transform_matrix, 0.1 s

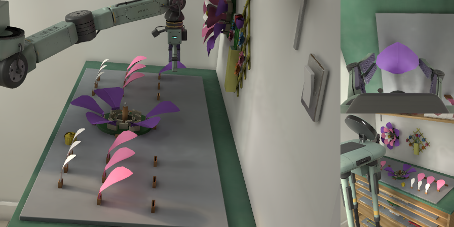R 747 464 70, 8 1 -100, 0 -100 -1, 103. Base. Camera 668 -1512 695, 4 92 -39, 100 -1 8
matrix: 0.997 0.001 0.083 0.747 0.000 -1.000 0.011 0.464 0.083 -0.011 -0.996 0.070; gripper: 0.103
base: 0.000 0.000 0.000

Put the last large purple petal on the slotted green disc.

matrix: 0.997 0.000 0.083 0.747 -0.001 -1.000 0.012 0.464 0.083 -0.012 -0.996 0.072; gripper: 0.094
